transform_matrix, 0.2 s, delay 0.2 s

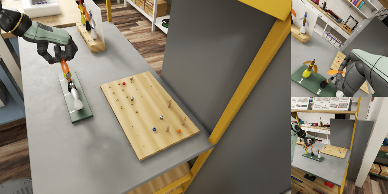R 551 41 173, 6 -2 -100, 97 -22 6, 0, tips 22 42 128, 25 67 131, 8 54 76, -13 51 67. Base. Camera 408 -552 570, 48 51 -72, 77 -64 6
matrix: 0.225 0.973 0.059 0.551 0.974 -0.224 -0.015 0.041 -0.002 0.061 -0.998 0.173; gripper: 0.000; thumb: 0.022 0.042 0.128; index: 0.025 0.067 0.131; middle: 0.008 0.054 0.076; ring: -0.013 0.051 0.067
base: 0.000 0.000 0.000

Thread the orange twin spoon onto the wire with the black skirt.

matrix: 0.207 0.976 0.070 0.551 0.978 -0.206 -0.017 0.042 -0.002 0.072 -0.997 0.170; thumb: 0.023 0.047 0.126; index: 0.025 0.062 0.128; middle: 0.008 0.053 0.076; ring: -0.013 0.050 0.068
